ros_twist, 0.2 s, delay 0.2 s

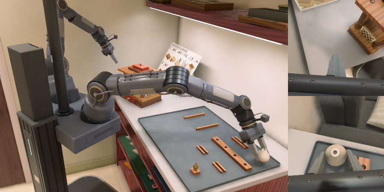R 383 -814 53, -9 -61 -79, -99 14 1, 49. L 528 244 187, 36 -36 -86, -76 -65 -4, 0. Base. Camera -566 -1025 707, 67 61 -42, 68 -73 1

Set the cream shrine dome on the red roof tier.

right_twist: {linear: {x: 0.052, y: 0.195, z: -0.001}, angular: {x: 0.00, y: 0.00, z: 0.32}}
right_gripper: {position: 0.040}
left_twist: {linear: {x: 0.000, y: 0.000, z: 0.000}, angular: {x: 0.00, y: 0.00, z: 0.00}}
left_gripper: {position: 0.000}
cmd_vel: {linear: {x: 0.000, y: 0.000}, angular: {z: 0.00}}
